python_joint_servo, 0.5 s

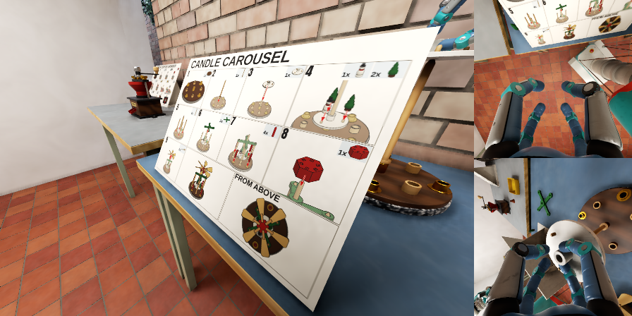R joints 83 81 -67 94 -51 59 5, 535 -269 1064, 29 65 -71, -85 -16 -50, 24, tips 0 -16 121, 21 0 122, 0 22 122, -15 0 120. L joints 97 80 -51 131 -64 101 -13, 327 251 1097, 17 0 -99, 0 -100 0, 40, tips 0 27 123, 27 0 123, 0 -27 123, -27 0 123. Torso joints 384. Base. Head 8 27. Camera 168 13 1004, 88 13 -46, 14 -99 0
right.servo_j([1.453, 1.414, -1.177, 1.640, -0.888, 1.024, 0.091])
right.gripper.move(0.024)
right.move_thumb(0.000, -0.016, 0.121)
right.move_index(0.021, 0.000, 0.122)
right.move_middle(0.000, 0.022, 0.122)
right.move_ring(-0.015, 0.000, 0.120)
left.servo_j([1.685, 1.394, -0.888, 2.283, -1.117, 1.756, -0.219])
left.gripper.move(0.040)
left.move_thumb(0.000, 0.027, 0.123)
left.move_index(0.027, 0.000, 0.123)
left.move_middle(0.000, -0.027, 0.123)
left.move_ring(-0.027, 0.000, 0.123)
torso.move(0.384)
base.move(0.000, 0.000, 0.000)
head.move(0.143, 0.473)

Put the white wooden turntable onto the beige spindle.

right.servo_j([1.428, 1.415, -1.181, 1.654, -0.894, 0.999, 0.079])
right.gripper.move(0.010)
right.move_thumb(0.000, -0.016, 0.120)
right.move_index(0.014, 0.000, 0.120)
right.move_middle(0.000, 0.014, 0.120)
left.move_thumb(0.000, 0.027, 0.124)
left.move_index(0.027, 0.000, 0.124)
left.move_middle(0.000, -0.027, 0.124)
left.move_ring(-0.027, 0.000, 0.124)
